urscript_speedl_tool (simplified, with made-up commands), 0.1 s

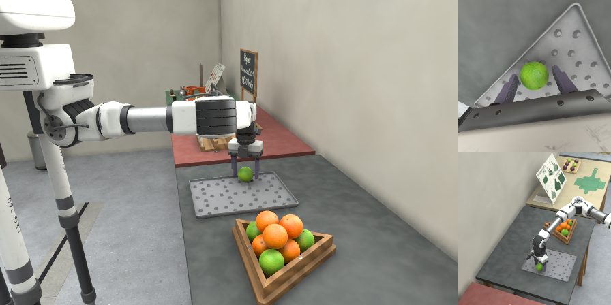R 51 489 1029, 0 100 0, 95 0 -31, 69. Base. Camera 1325, -1 37 93, 100 2 0

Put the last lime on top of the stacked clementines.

speedl(in_tool([0.000, 0.000, 0.000, 0.00, 0.00, 0.00]), a=5)
rq_move(138)
set_base([0.000, 0.000, 0.00])
